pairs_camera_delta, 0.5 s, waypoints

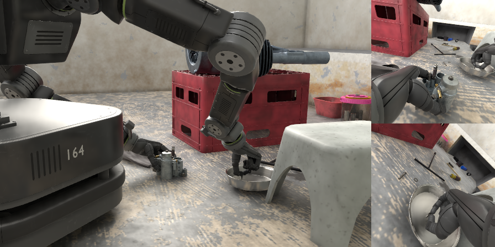R 165 149 1096, 0 98 21, 82 -12 56, 0, tips 14 30 90, 16 45 92, 6 37 55, -9 35 50, -18 35 45. L -62 127 1183, 57 75 -32, -65 17 -74, 60, tips 12 -7 106, 20 -77 107, 6 -81 107, -9 -36 47, -18 -35 43. Camera 409, 0 -98 -21

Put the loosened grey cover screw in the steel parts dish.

R: position x=+0 y=+7 z=+2 rotation rx=+0.0 ry=+0.1 rz=-0.1 thumb thumb_x=+1 thumb_y=+3 thumb_z=-2 index index_x=+0 index_y=-3 index_z=-2 middle middle_x=+0 middle_y=+0 middle_z=+0 ring ring_x=+0 ring_y=+0 ring_z=+0 little little_x=+0 little_y=+0 little_z=+0 | L: position x=+0 y=+0 z=+0 rotation rx=-0.1 ry=+0.0 rz=+0.3 grip=-15 thumb thumb_x=+1 thumb_y=-21 thumb_z=-1 index index_x=-1 index_y=+13 index_z=+1 middle middle_x=-1 middle_y=+21 middle_z=-2 ring ring_x=+0 ring_y=+0 ring_z=+0 little little_x=+0 little_y=+0 little_z=+0
